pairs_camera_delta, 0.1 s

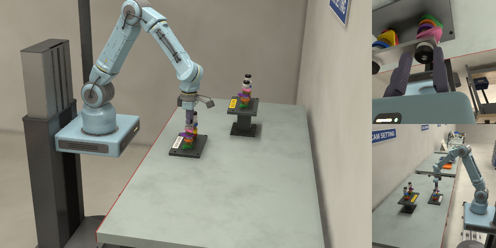R 10 -13 1772, -2 93 37, -28 35 -90, 34. Base. Camera 783, 2 -93 -37

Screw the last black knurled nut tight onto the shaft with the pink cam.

position x=+6 y=+2 z=-2 rotation rx=+0.6 ry=-25.5 rz=-10.2
